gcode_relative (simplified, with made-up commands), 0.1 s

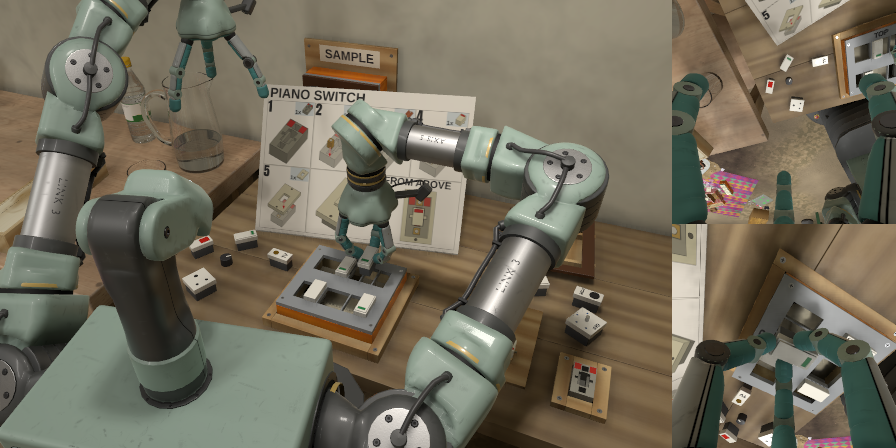R 463 -109 98, 9 -2 -100, -97 22 -10, 20, tips 0 -17 145, 17 9 145, -16 9 146. L 549 169 341, 0 0 -100, 0 -100 0, 142, tips 0 82 147, 71 -41 147, -71 -41 147. Base. Camera -273 -247 707, 78 21 -59, 23 -97 -4

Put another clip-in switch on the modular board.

T1 G91 G1 X0.1 Y-0.2 Z-3.2 A0.0 B0.0 C0.0 S5.6
